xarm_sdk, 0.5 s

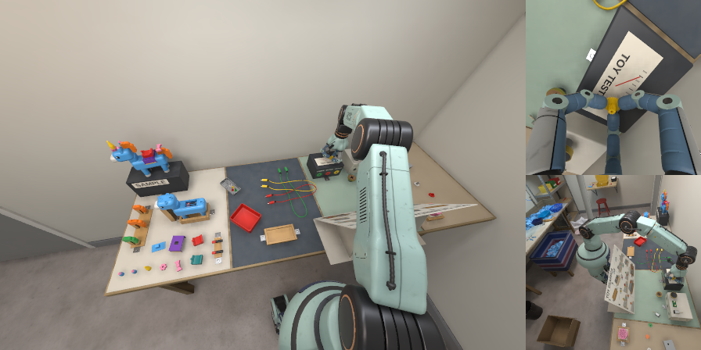R 606 -271 89, -1 0 -100, 100 3 -1, 17, tips 0 -18 132, 14 8 132, -13 8 132. Base. Camera 45 196 748, 61 -11 -78, -18 -98 0
arm.set_servo_cartesian([606.4, -271.1, 89.1, -179.4, 0.1, 91.8])
arm.set_gripper_position(102)
arm.move_thumb(0.0, -18.1, 132.2)
arm.move_index(13.8, 7.8, 131.7)
arm.move_middle(-13.5, 7.7, 131.8)
base.move(0.0, 0.0, 0.0)

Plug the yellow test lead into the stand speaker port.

arm.set_servo_cartesian([607.1, -271.1, 76.0, -179.7, 0.1, 91.8])
arm.set_gripper_position(14)
arm.move_thumb(0.0, -14.0, 129.9)
arm.move_index(9.0, 4.1, 128.5)
arm.move_middle(-8.7, 3.4, 128.6)
base.move(-0.1, 0.2, 0.0)
